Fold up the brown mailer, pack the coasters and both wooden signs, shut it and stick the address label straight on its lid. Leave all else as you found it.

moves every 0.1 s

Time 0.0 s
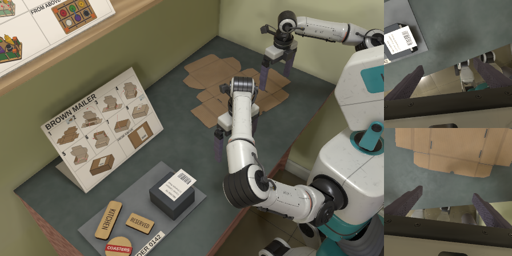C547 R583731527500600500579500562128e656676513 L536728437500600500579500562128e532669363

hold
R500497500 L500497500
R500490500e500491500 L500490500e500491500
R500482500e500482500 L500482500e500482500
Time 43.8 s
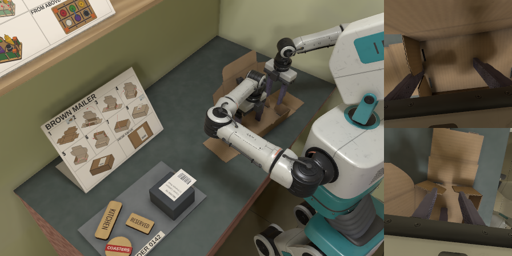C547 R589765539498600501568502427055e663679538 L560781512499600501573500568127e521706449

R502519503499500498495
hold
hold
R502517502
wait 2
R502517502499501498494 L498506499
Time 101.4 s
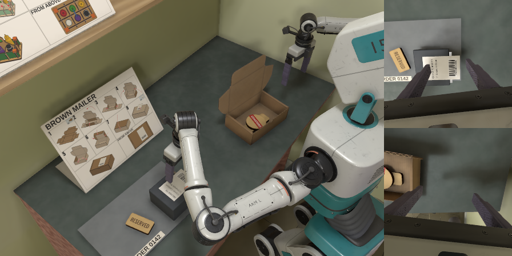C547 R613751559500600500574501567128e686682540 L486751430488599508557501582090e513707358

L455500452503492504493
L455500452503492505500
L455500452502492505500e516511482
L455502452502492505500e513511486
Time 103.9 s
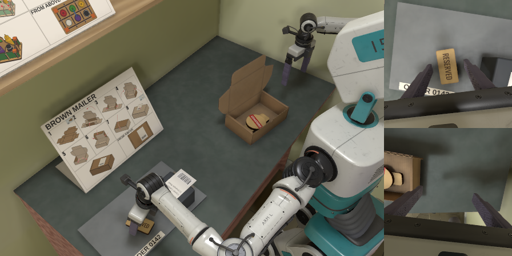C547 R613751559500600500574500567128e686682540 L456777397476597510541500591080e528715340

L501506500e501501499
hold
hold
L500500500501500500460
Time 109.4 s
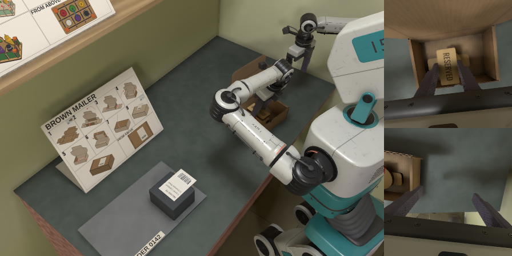C547 R613751559500600500574500567128e686682540 L569763515483597519574500567047e526691451

L500534500
L500524500
L500514500
L500507500
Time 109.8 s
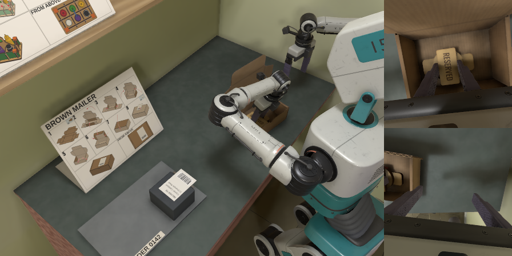C547 R613751559500600500574500567128e686682540 L569774515483597519574500567047e526697452

L501502500500500500518
hold
hold
hold
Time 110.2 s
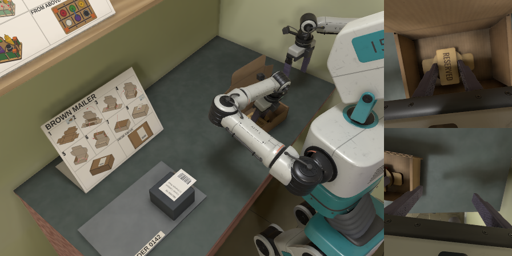C547 R613751559500600500574500567128e686682540 L569774515483597519574500567063e526697452

hold
hold
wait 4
R497495497499515499495 L502478498
R495490495498531499490 L504455495
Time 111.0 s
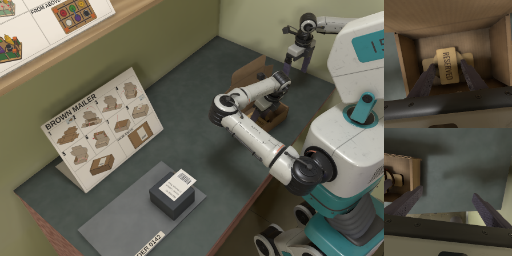C547 R612750559500600499580500560128e685682540 L570771515483597519574500567065e526696452

R494488493498536499500 L504447493500498500500
R494488493498536499485 L502450493500494499500
R493488494497537499500e494489496 L495458492500480496500e502476491
R493489494497537499495e494489495 L489467490500466493506
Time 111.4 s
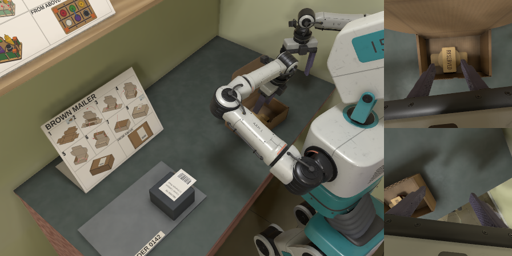C547 R610745556500600496599500516113e682678539 L571751512483597519569498572065e527684449

R493488494497536499500e495491496 L485477490500459492500
R493488494497536499495e496491496 L485485491500457492500
R493488494498536499500e497491496 L485489492501457492500
R493489493498536499495e498491495 L485489491501458492505
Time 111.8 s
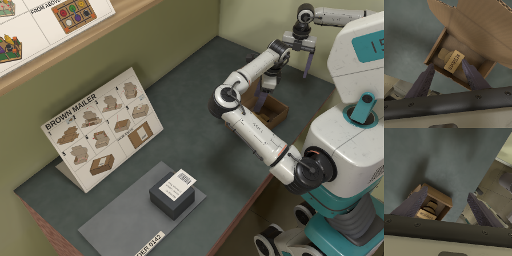C547 R607740553498600492589498455103e680674537 L564741508487599508505492600071e525680444

R493489493497537499500e498490495 L485489491501458492500
R493488494497537499496e499490495 L485489492501457492500
R493488495497536499500e499490494 L485489493500457491500
R492489495497536499494e498490493 L485489493500458491506
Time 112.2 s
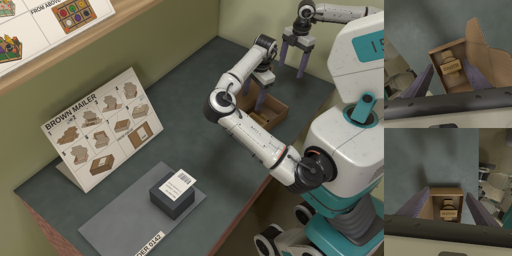C547 R604735550495599490551494414094e679669535 L557736504497600504442495582076e521679438

R490489495497536499500e497489493 L485489493501458492500
R488489496497536499500 L485488494501458492500
R483490499497536499500 L484489497501458492500
R476492501496534500500 L483490502500458492508
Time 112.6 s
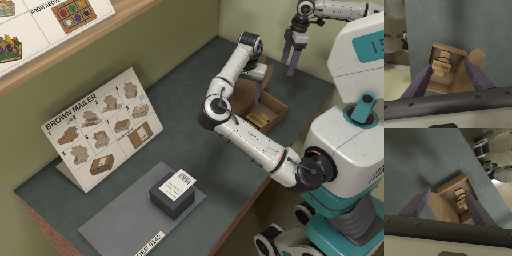C547 R598730549490599489498489401088e676665532 L550731502506600506405504530082e516678430

R470496505496527500500 L480492512500461492500
R467499508496519500507 L477495523501465492505
R464500510496515501500 L476499531501472493500
R466501509496513502500 L478500533501480494500
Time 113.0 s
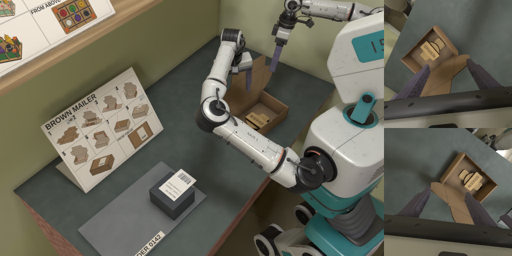C547 R584728552486598487466483408088e662666531 L541729510514598512404517478095e516679430

R480501506498508501500 L487500521500489497500
L496500507
hold
hold
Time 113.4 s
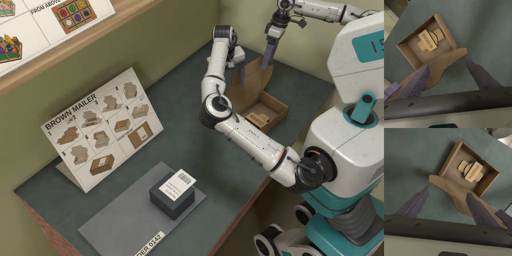C547 R578729553485598486459481411095e657668530 L537728516516598513407519469095e518679434

hold
R500500500
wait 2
R500514500 L500514500
R500527500500501500500e503505504 L500527500500499500500e495508497
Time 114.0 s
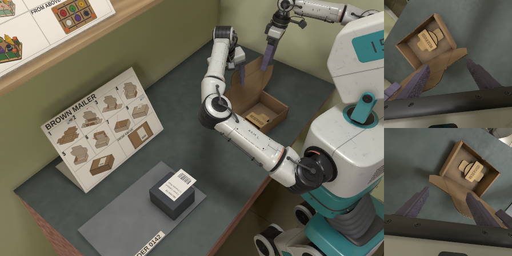C547 R578731553484598486460481411095e657669531 L537731516515598514407519469095e517680434

R499527500499508499500 L500527501499493499500
R499516497497516498500 L503517501498485498500
R502507492496524497500e506501503 L508508497496476497500
R504502488496529496500 L512502495495471496500
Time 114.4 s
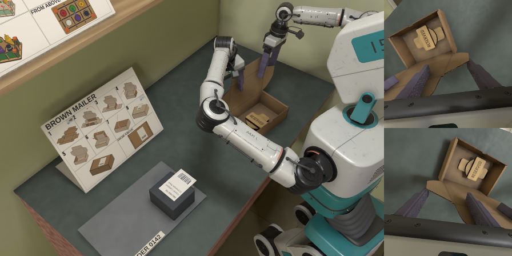C547 R579739551485598486440479423095e659670532 L539739516515598514417520449095e516682433

R500501483496527496500 L517500497496472496500
R496501479496522497485 L521500500497477496484
R495500477496513499500 L523500502499487496500
R496501479497503501473 L523500503501498498474
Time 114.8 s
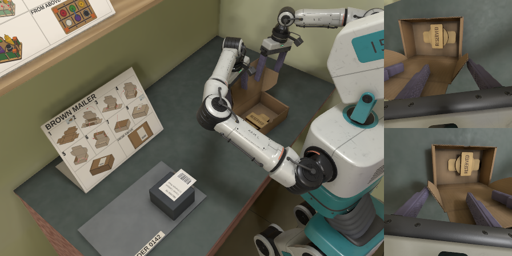C547 R578739543484598486418479447096e660666530 L547739515516598514439521424095e517680433

R498500483500490503500 L517500500503511500500
R502501488503479504500 L511500497504521502500
R507500494504472505500 L504500492506528503500
R512500498505469506500 L501501488506531504500
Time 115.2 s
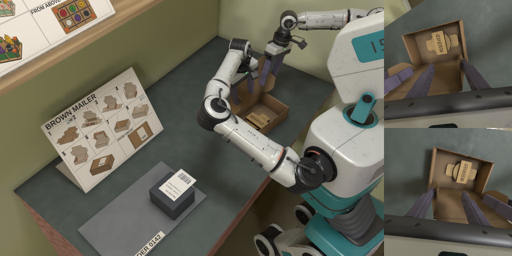C547 R579740538483597485437477426069e664667532 L552739513517597515420523445069e516681432

R513500499505468506500 L499500486506532504500
R513500500505467506507e516506506 L498500486507533504506e492505487
R514501504505467506500 L494501487507533504500
R514501507505468506500 L491501487507533505500
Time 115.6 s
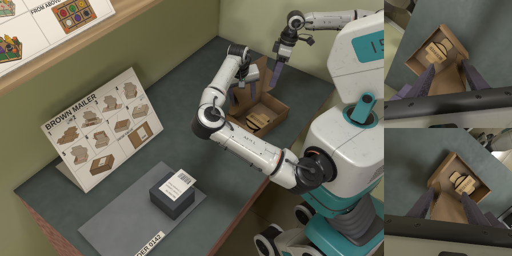C547 R585740539482597484482481404069e671670535 L551740507518597517402520492069e512684426

R514501509505468506500 L490502488506532505500
R513502510505467506500 L489502489506532504500
R509503515506468506500 L484503493506532505500
R504504520507468506500e501510505 L479504497506532506500
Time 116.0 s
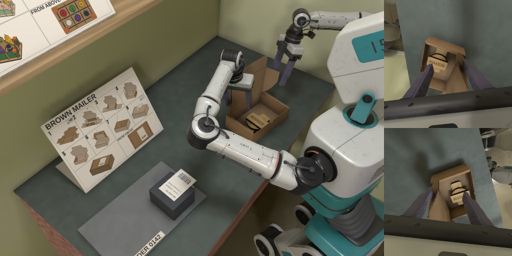C547 R590741544480597483531489406076e677676538 L545741503519597517409511541075e509688421

R503505522507468506500e497510505 L478505500506532506500
R504505523506470505493e496511505 L480504502506530505500
R510503527504481503500e500509504 L491502513504519503500
R513501531502494501490 L505501525
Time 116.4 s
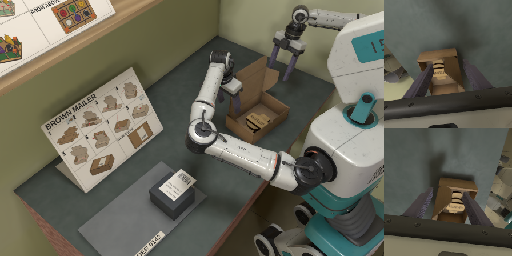C547 R592742553481597482565499424076e676680540 L538742504519597517431501573075e508691421

R504500534 L518500530500501501500
R489500535500500500500 L523500528500500500479
R479500531 L515496523502500498500
R477501526 L505491518505500495460
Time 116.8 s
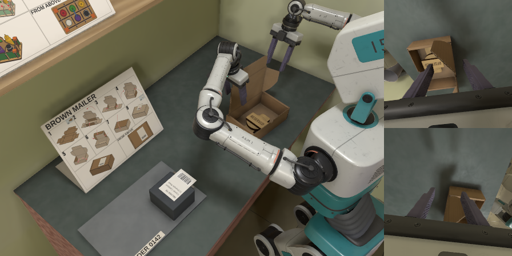C547 R590742569481596482567500426066e666684540 L545742517521596518434500575075e513690433

R484500515 L501488516506499494460
L500489515505499494460
L501492510504500497466
hold
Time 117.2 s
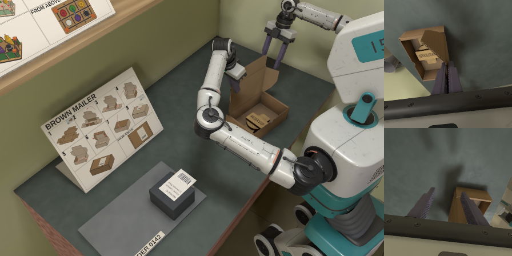C547 R586742573481596482567500426066e659685539 L545737523528593525433500574003e514691434

hold
hold
hold
hold
R494500487
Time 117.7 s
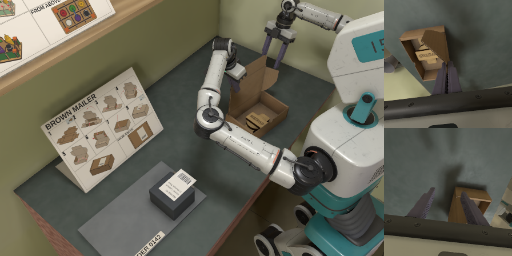C547 R586742573481597483567500426066e659685539 L545737523527593525433500574003e514691434

R490500474
R496499468
R503499468e521489500
R501500470 Le500497499
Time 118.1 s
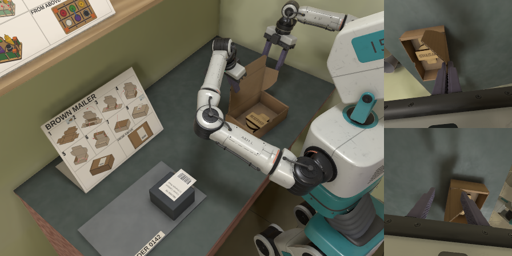C547 R584742560481597483567501426066e665682539 L545737523527593525433500575003e514691434

R495500473
R488500478498500500500
R484500483497500501478
R481501487497500503500
